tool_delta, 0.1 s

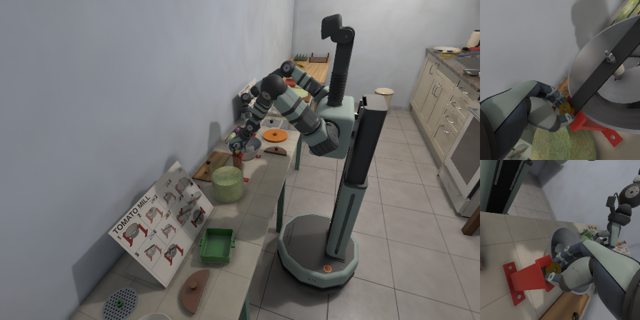R 28 686 1275, 0 100 0, 10 0 -100, 20, tips 15 23 104, 19 55 105, 6 55 105, -8 34 49. L -52 685 1062, 0 100 0, 92 0 -38, 20, tips 14 -22 104, 20 -55 105, 5 -54 105, -8 -35 48. Base. Camera 1629, -3 57 82, 100 5 0

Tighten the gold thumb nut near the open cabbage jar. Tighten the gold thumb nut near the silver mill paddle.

R499500501500500551485t499524491i500488496m499489496r500500499 L500499501500501552485t498483495i499507498m500509496r500500499 B500500500
